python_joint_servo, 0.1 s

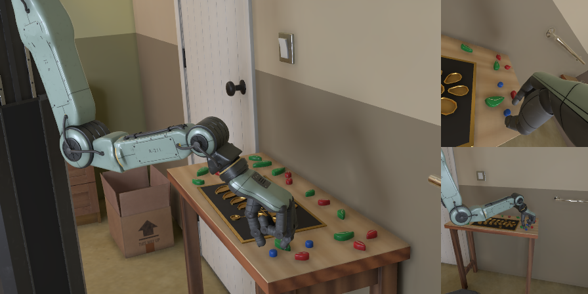R joints -9 7 96 5 -67 -9, 617 120 38, 0 0 -100, 96 29 0, 16, tips 20 31 148, 20 81 150, 8 53 90, -13 48 80. Torso joints 726. Base. Camera 1219 -773 575, -60 74 -29, 79 61 -7
arm.servo_j([-0.154, 0.131, 1.682, 0.092, -1.176, -0.150])
arm.gripper.move(0.016)
arm.move_thumb(0.020, 0.031, 0.148)
arm.move_index(0.020, 0.081, 0.150)
arm.move_middle(0.008, 0.053, 0.090)
arm.move_ring(-0.013, 0.048, 0.080)
torso.move(0.726)
base.move(0.000, 0.000, 0.000)

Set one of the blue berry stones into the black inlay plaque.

arm.servo_j([-0.144, 0.129, 1.652, 0.128, -1.150, -0.210])
arm.gripper.move(0.017)
arm.move_thumb(0.019, 0.032, 0.149)
arm.move_index(0.021, 0.081, 0.150)
arm.move_middle(0.008, 0.052, 0.090)
